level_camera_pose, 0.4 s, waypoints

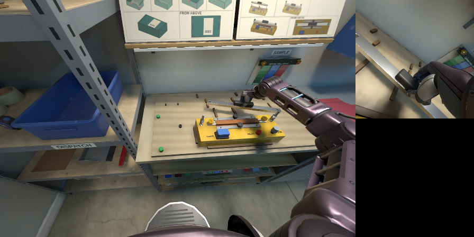R 358 440 493, 0 100 0, 13 0 99, 18, tips 13 24 104, 17 55 105, 3 55 105, -11 54 102, -23 53 92. Base. Camera 545, 0 75 66, 100 0 0
R590610373500600500513500599018t500500500i500500500m500500500r500500500l500500500 B500500500

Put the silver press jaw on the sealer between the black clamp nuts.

R575585349500600500495500600003t498530486i500483494m500491496r500496499l501498500
